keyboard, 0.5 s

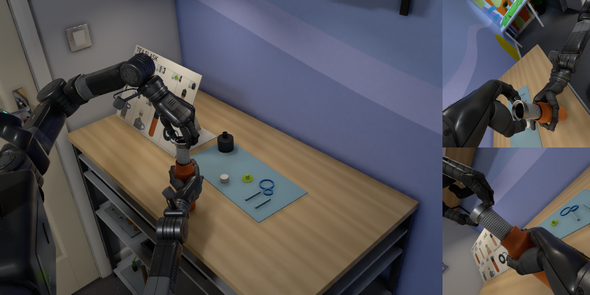R -179 783 1028, -48 -3 88, 88 -5 48, 25, tips 25 39 123, 20 100 125, 3 59 122, -15 66 123, -31 111 98. L -147 661 1001, 11 98 18, -80 -2 61, 39, tips 15 -17 124, 24 -71 125, 7 -71 126, -10 -43 56, -22 -42 51. Base. Camera 900, -4 57 82, 100 6 0

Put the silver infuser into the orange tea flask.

R> x15 L> a3 f43 s1 x15
